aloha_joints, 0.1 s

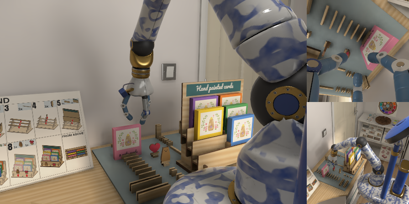R joints -21 27 -22 105 13 38 -7, 557 23 185, 20 -3 -98, 98 0 20, 41, tips 0 -29 147, 25 14 147, -25 14 147. Torso joints 586. Base. Camera -114 326 382, 86 -47 -19, -48 -88 -1
[-0.372, 0.468, -0.386, 1.838, 0.221, 0.671, -0.117, 0.29, 0.000, -0.029, 0.147, 0.025, 0.014, 0.147, -0.025, 0.014, 0.147, 0.586, 0.000, 0.000, 0.000]

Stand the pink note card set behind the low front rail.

[-0.317, 0.627, -0.343, 1.622, 0.267, 0.741, -0.124, 0.29, 0.000, -0.029, 0.147, 0.025, 0.014, 0.147, -0.025, 0.014, 0.147, 0.586, 0.000, 0.000, 0.000]
